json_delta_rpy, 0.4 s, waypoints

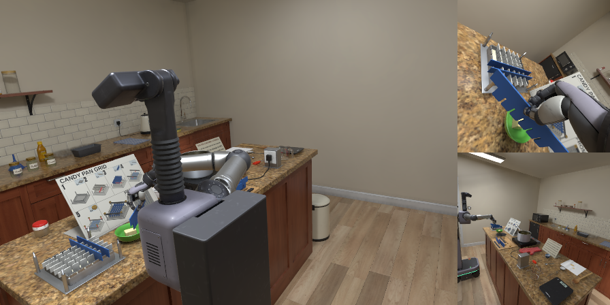R 484 -201 160, 10 8 -99, 77 62 13, 0, tips 13 34 104, 18 44 105, 6 44 104, -9 35 47. Base. Camera -494 484 657, 58 -78 -26, -81 -58 -8

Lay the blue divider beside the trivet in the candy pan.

{"arm": {"position": {"x": 45.7, "y": 117.4, "z": 15.0}, "rotation": {"roll": 0.1, "pitch": -0.1, "yaw": 29.1}, "grip": 0.01, "thumb": {"thumb_x": 5.1, "thumb_y": 28.1, "thumb_z": -16.0}, "index": {"index_x": -1.6, "index_y": -15.6, "index_z": -7.7}, "middle": {"middle_x": -2.8, "middle_y": -13.6, "middle_z": -8.7}, "ring": {"ring_x": 0.5, "ring_y": -0.4, "ring_z": 0.3}}, "base": {"forward": 0.2, "left": 0.1, "turn_left": 0.0}}
